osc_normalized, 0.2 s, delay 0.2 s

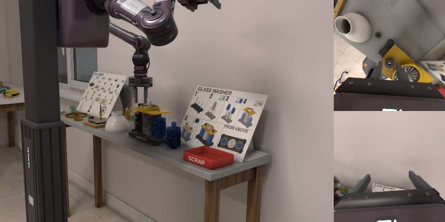R 474 -282 1357, 92 23 -32, 26 -96 5, 110. L 444 126 925, 0 0 -100, 58 -81 0, 38. Base. Camera -641 -1403 1221, 62 76 -18, 77 -63 1

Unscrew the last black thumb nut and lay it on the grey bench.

[0.000, 0.000, 0.000, 0.000, 0.000, 0.000, -1.00, 0.006, 0.004, -0.005, -0.008, 0.012, -0.656, 0.32, 0.000, 0.000, 0.000]
